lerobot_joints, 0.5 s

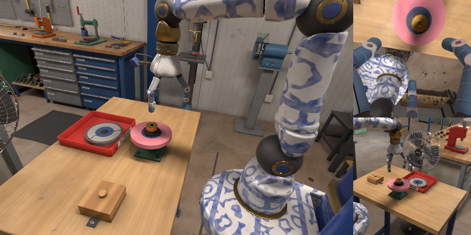R joints -8 -1 -12 102 0 78 96, 416 -23 232, 0 0 -100, -17 -99 0, 107, tips 0 -62 146, 53 30 147, -53 31 147. Torso joints 495. Base. Camera 192 469 503, 29 -80 -52, -92 -38 8
{"j1.pos": -8.4, "j2.pos": -0.9, "j3.pos": -12.2, "j4.pos": 102.4, "j5.pos": 0.0, "j6.pos": 78.3, "j7.pos": 96.0, "grip.pos": 75, "thumb_x.pos": 0.0, "thumb_y.pos": -62.2, "thumb_z.pos": 146.3, "index_x.pos": 52.6, "index_y.pos": 30.2, "index_z.pos": 146.7, "middle_x.pos": -52.8, "middle_y.pos": 30.8, "middle_z.pos": 146.9, "t1.pos": 495.1, "forward.pos": 0.0, "left.pos": 0.0, "turn_left.pos": 0.0}

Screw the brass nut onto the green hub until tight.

{"j1.pos": -8.8, "j2.pos": -8.7, "j3.pos": -11.0, "j4.pos": 107.0, "j5.pos": -1.4, "j6.pos": 81.7, "j7.pos": 97.9, "grip.pos": 100, "thumb_x.pos": 0.0, "thumb_y.pos": -83.1, "thumb_z.pos": 146.8, "index_x.pos": 70.6, "index_y.pos": 41.3, "index_z.pos": 146.9, "middle_x.pos": -71.1, "middle_y.pos": 40.6, "middle_z.pos": 147.0, "t1.pos": 495.0, "forward.pos": -0.1, "left.pos": 0.1, "turn_left.pos": 0.0}
